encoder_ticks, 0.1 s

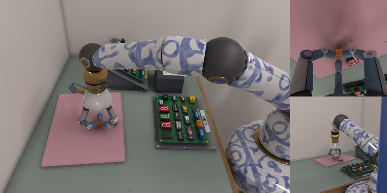R joints -16 58 -45 65 39 72 117, 645 -67 23, 0 0 -100, -81 -58 0, 21, tips 0 -18 133, 16 9 132, -16 9 133. Torso joints 483. Base. Camera 534 484 594, -5 -78 -63, -100 1 6
1871,2706,1534,2788,2496,2865,3381,21,0,-18,133,16,9,132,-16,9,133,483,0,0,2048

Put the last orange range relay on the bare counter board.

1871,2710,1537,2790,2498,2860,3380,20,0,-18,133,16,9,132,-15,10,132,483,0,0,2048
